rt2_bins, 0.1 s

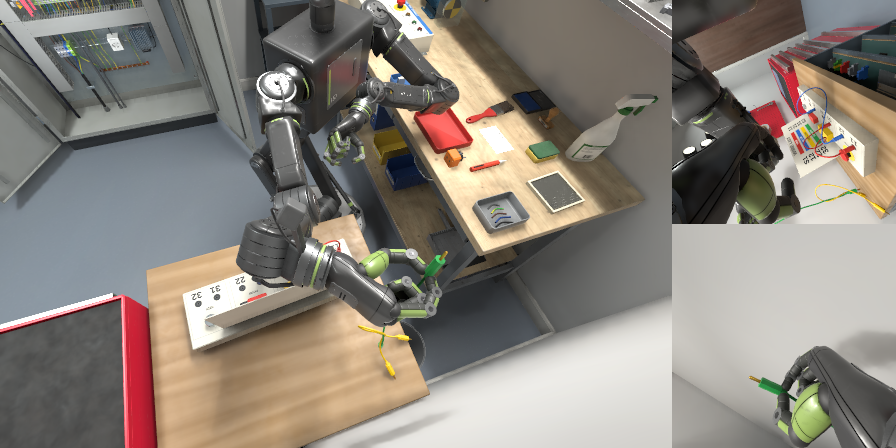R 579 -492 495, 55 83 -11, 83 -55 0, 0, tips 18 37 106, 19 55 108, 7 45 63, -10 42 56, -22 42 51. L 266 -209 214, 71 -63 -31, 66 75 1, 15, tips 18 -25 106, 17 -68 108, 6 -43 74, -10 -40 66, -22 -40 59. Base. Camera 556 -703 894, -27 42 -87, 81 59 4

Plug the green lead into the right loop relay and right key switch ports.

0 128 128 128 128 128 128 255 128 128 128 128 128 128 128 128 128 128 128 128 128 128 128 128 128 128 128 128 128 215 128 128 128 128 128 128 128 128 128 128 128 128 128 128 128 128 128 128
